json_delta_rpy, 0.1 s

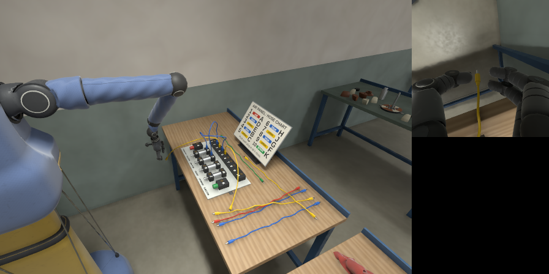R 411 -711 814, 17 -14 -98, 92 -33 21, 30, tips 0 -27 159, 15 26 160, -15 26 160. Base. Camera -889 -530 1847, 75 -33 -57, -42 -91 -2

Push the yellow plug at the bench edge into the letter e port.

{"arm": {"position": {"x": -1.3, "y": -5.4, "z": -8.5}, "rotation": {"roll": -0.3, "pitch": -0.5, "yaw": 0.0}}}
